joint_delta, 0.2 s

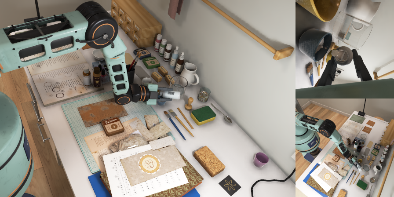R joints -5 80 3 86 -157 68 -133, 780 15 62, 95 -25 -17, 28 51 81, 34. Torso joints 206. Camera 167 -633 883, 43 57 -70, 86 -49 12

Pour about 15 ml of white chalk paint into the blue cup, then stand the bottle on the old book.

R492505492496506509503490 T502
